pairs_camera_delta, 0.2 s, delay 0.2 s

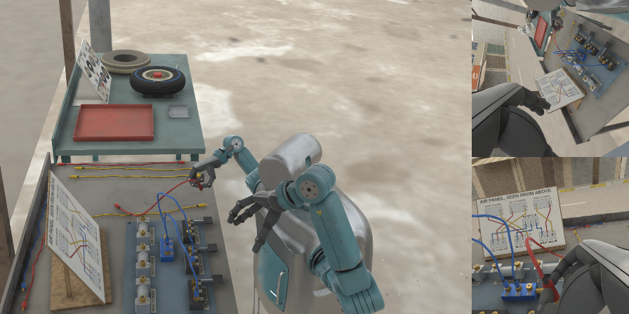R -134 120 2048, -10 94 -33, -99 -7 10, 2, tips 19 35 106, 18 58 108, 7 46 63. L 22 173 1247, -57 81 14, 39 42 -82, 96, tips 15 12 123, 21 -106 124, 4 -106 125. Base. Camera 2153, 7 -87 -49

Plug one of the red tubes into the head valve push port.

R: position x=-21 y=+1 z=-88 rotation rx=-6.5 ry=-14.1 rz=-5.3 grip=-2 thumb thumb_x=+1 thumb_y=+17 thumb_z=-9 index index_x=+4 index_y=-17 index_z=-11 middle middle_x=+0 middle_y=+0 middle_z=+0 | L: position x=+0 y=+0 z=+0 | base forward=+0 left=+0 turn_left=+0.0
